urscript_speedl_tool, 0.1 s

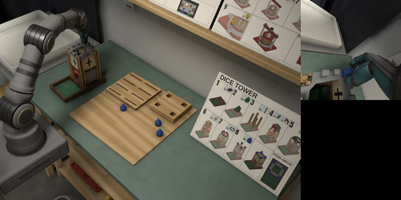R -321 913 1416, -1 100 1, 6 -1 100, 21, tips 12 22 104, 19 56 105, 5 55 105. Base. Camera 1119, 0 68 73, 100 0 0

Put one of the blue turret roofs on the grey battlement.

speedl(in_tool([-0.001, 0.003, 0.006, 0.00, 0.00, 0.00]), a=5)
rq_move(233)
set_thumb([0.001, -0.038, 0.010])
set_index([0.006, 0.021, 0.006])
set_middle([0.001, 0.019, 0.013])
set_base([0.000, 0.000, 0.00])
